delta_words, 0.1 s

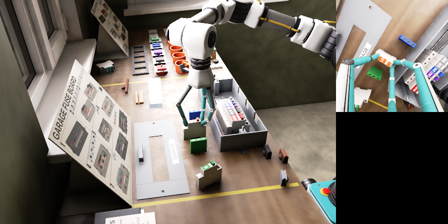R 75 601 828, 0 100 0, 98 0 19, 30, tips 0 -49 200, 7 4 200, -7 4 200. Base. Camera 666, -3 56 83, 100 6 0

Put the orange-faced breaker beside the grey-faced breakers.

R up 11 tipaway 0 close 15t500513499i495491497m505491497 B500500500
